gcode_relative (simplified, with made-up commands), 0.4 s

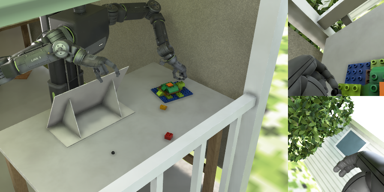R 468 -341 415, 48 13 -87, 84 22 50, 69, tips 13 -1 104, 20 80 105, 5 80 105, -8 34 55, -18 33 50. L 471 330 64, 4 1 -100, -98 -19 -4, 5, tips 15 -26 91, 15 -49 92, 6 -37 57, -8 -35 50, -18 -34 46. Base. Camera 1177 -1262 1077, -43 72 -55, 86 51 0

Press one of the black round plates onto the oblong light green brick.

T1 G91 G1 X0.0 Y0.0 Z0.0 A0.0 B0.0 C0.0 S68.8
T2 G91 G1 X-0.7 Y-0.1 Z1.5 A0.0 B0.0 C0.0 S0.0
